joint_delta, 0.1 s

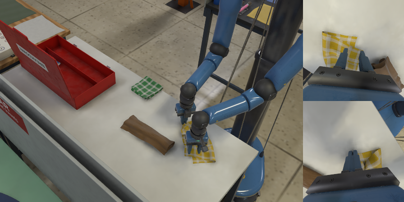R joints -8 -4 91 0 -87 -48, 405 -167 14, 1 0 -100, -83 55 -1, 3. L joints -25 27 57 0 -84 -108, 540 0 52, 0 0 -100, 73 -69 0, 36. Torso joints 828. Base. Camera 1347 427 1305, -52 -46 -72, -68 73 3

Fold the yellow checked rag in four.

R500501494499504500497 L522486522500492488504 B500500500
